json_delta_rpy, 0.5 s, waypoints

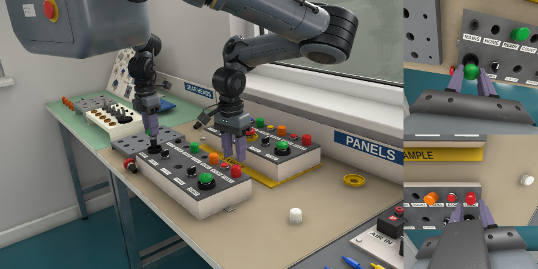R 294 -157 129, 0 0 -100, -7 -100 0, 38. L 284 184 141, 0 0 -100, -25 -97 0, 34. Base. Camera -474 -803 601, 66 66 -37, 67 -73 -10

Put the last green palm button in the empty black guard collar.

{"right": {"position": {"x": 0.0, "y": -0.3, "z": 0.0}}, "left": {"position": {"x": 0.9, "y": 0.7, "z": -19.1}, "grip": 0.00}}
